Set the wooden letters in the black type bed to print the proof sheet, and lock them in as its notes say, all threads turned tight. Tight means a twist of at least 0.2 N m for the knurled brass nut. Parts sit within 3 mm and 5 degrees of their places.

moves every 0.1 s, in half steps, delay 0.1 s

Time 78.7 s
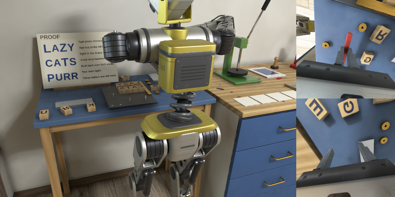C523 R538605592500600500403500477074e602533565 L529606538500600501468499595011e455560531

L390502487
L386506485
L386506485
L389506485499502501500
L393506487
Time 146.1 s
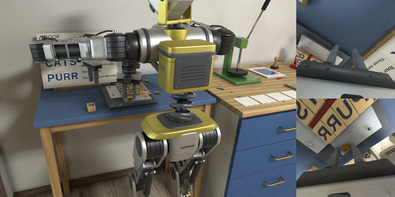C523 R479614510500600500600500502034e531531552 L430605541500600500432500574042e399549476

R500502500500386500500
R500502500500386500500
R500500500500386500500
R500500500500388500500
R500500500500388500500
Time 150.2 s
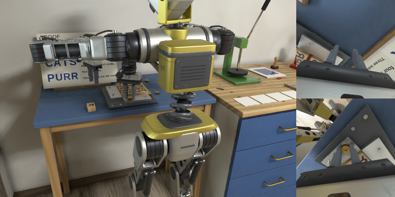C523 R479614511500600500411500545024e532536554 L430605542500600500432500574042e399549476

R500500497501620501500
R500500497501620501500
R500498497501622501500
R499498499500622500500
R499498499500620500500
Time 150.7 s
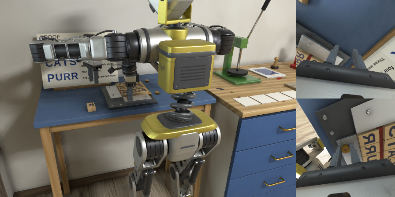C523 R479614511500600500502500600024e532535553 L430605542500600500432500574042e399549476

R499498499501620501500
R499498499501622501500e496488496
R499498499500622500500
R499498499500622500500
R499498499500622500500
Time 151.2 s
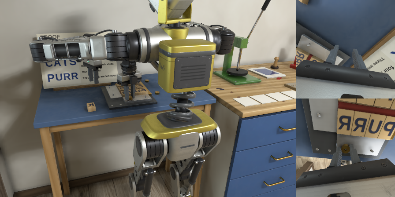C523 R479614511500600500591500542024e531533553 L430605542500600500432500574042e399549476

R499498499500620500500
R500498500500608500500
R500498500500568500500
R500498500500526500500
hold
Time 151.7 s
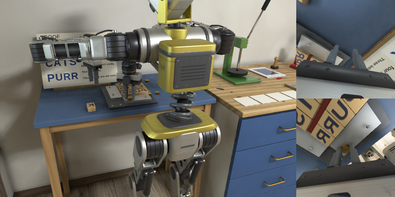C523 R479614511500600500595500469024e531531552 L430605541500600500432500574042e399549476

hold
R500498500500496500510
R500498500500486500500
R500498500500450500500
R501500499500412500500
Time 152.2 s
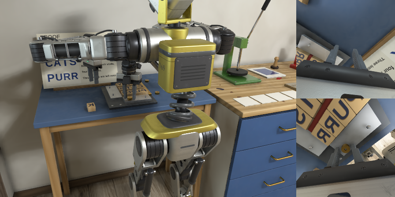C523 R479614510500600500599500485034e531532552 L430605541500600500432500574042e399549476

R501502499500390500500
R500502500500384500500
R499500501500382500500
R499500501500382500500
R500500500500382500500
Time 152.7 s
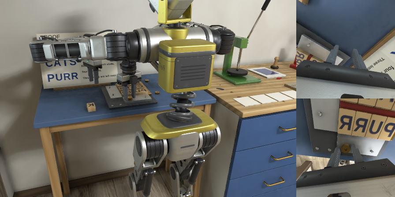C523 R479614510500600500562500579034e531534553 L430605541500600500432500574042e399549476

R501500499500382500500
R501500499500380500500
R500500500500380500500
R499500501500382500500
R500500500500382500500
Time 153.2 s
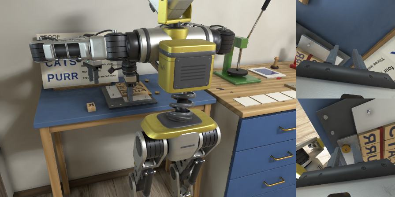C523 R479614510500600500458500591034e532535554 L430605541500600500432500574042e399549476

R500500500499382499500
R500500500499382499500
R500500500500382500500
R500500500500382500500
R500500500500382500500
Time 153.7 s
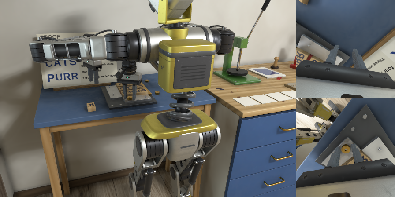C523 R479614510500600500400500505034e532536554 L430605541500600500432500574042e399549476

R500502500500382500500
R500502500500380500500
R500500500500380500500
R500500500500382500500
R500500500500382500500
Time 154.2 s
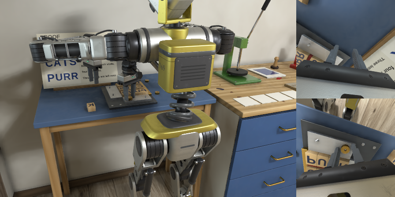C523 R479614510500600500450500413034e532537554 L430605541500600500432500574042e399549476

R500500500501382499500
R500500500501390499500
R500500500500430500500
hold
R500500500500496500500
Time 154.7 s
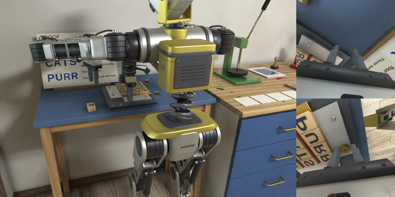C523 R479614510500600500523500403034e532538554 L430605541500600500432500574042e399549476

hold
hold
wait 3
R500502500
hold
hold
